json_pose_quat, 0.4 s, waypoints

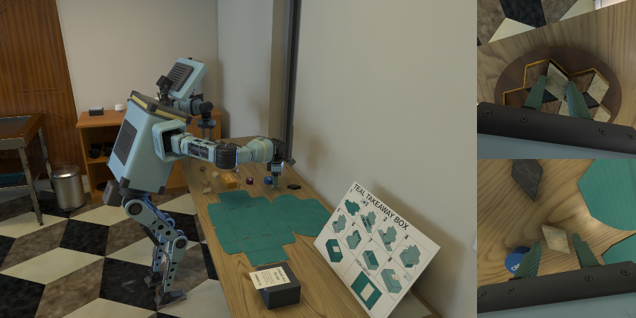R 480 -531 33, -1 0 -100, -55 -84 1, 52. L 461 220 57, -1 1 -100, 73 -68 -1, 35. Base. Camera -517 -1827 880, 47 79 -40, 86 -51 0
{"right": {"position": [0.480, -0.531, 0.033], "rotation": [0.002, 0.958, -0.287, -0.003], "gripper": 0.052}, "left": {"position": [0.461, 0.220, 0.057], "rotation": [0.006, -0.916, -0.401, 0.001], "gripper": 0.035}, "base": [0.000, 0.000, 0.000]}

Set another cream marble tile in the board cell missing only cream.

{"right": {"position": [0.480, -0.532, 0.023], "rotation": [0.002, 0.958, -0.285, -0.002]}, "left": {"position": [0.461, 0.220, 0.047], "gripper": 0.000}}
